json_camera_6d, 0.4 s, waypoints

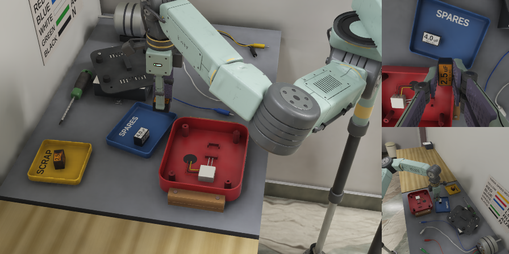R -67 -67 1199, -4 75 66, 15 -65 74, 21. Base. Camera 886, 0 -73 -68
{"arm": {"position": [-0.067, -0.067, 1.199], "rotation": [-0.988, -0.127, 0.085, 0.148, -0.652, 0.744], "gripper": 0.021}, "base": [0.000, 0.000, 0.000]}

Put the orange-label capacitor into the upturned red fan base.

{"arm": {"position": [-0.012, -0.044, 1.175], "rotation": [-0.628, -0.536, 0.564, 0.774, -0.360, 0.520], "gripper": 0.000}, "base": [0.000, 0.000, 0.000]}
